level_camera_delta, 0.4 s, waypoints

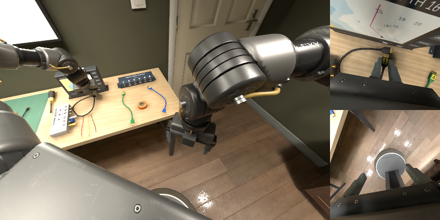R 74 383 179, 0 100 0, 93 0 -36, 110. L -450 522 574, -13 93 34, 93 0 36, 19. Camera 1314, 0 76 65, 100 0 0

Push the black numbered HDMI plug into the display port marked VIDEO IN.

R500500500500500500500 L486500510503500502481
